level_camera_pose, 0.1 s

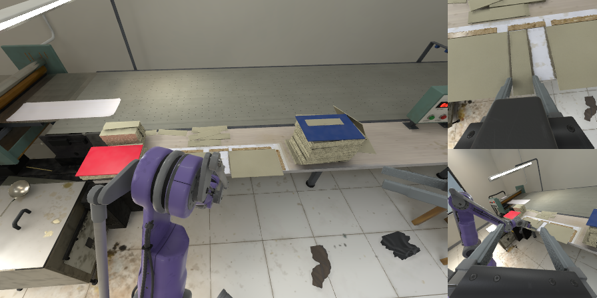R 345 334 230, -79 23 57, 61 41 68, 80. L -43 751 547, -2 82 58, 100 0 4, 45. Camera 770, 0 73 68, 100 0 0
R586584307421523557561541568080 L489688387498582558600500504045

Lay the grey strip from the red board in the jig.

L489688387498582558600500504035
